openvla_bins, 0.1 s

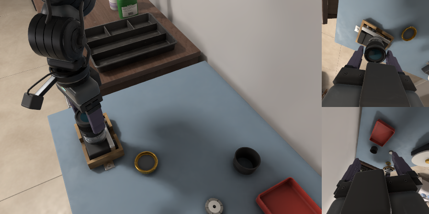R 313 144 311, -17 18 97, -47 85 -23, 94. L -164 22 555, 1 65 76, 70 54 -47, 68. Base. Camera 552, -1 -65 -76

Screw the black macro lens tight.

128 128 128 128 128 128 255 128 128 128 128 125 125 184 128 128 128
